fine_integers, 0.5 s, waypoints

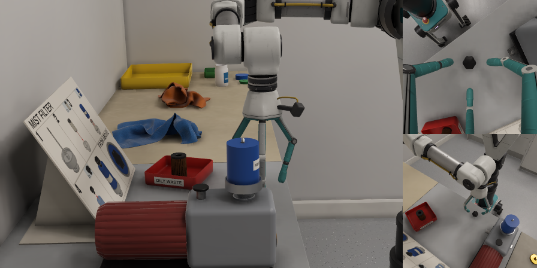R 397 85 90, 0 0 -100, 91 40 0, 77, tips 0 -45 200, 39 23 199, -39 23 199. Camera 508 1305 577, 1 -96 -30, -100 0 -3
39664,8470,8993,17145,26312,36,7734,0,-4477,19957,3871,2291,19914,-3938,2273,19924

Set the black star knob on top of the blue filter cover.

39574,8387,6201,17125,26301,-71,5938,0,-3377,19957,2971,1691,19914,-2938,1673,19924
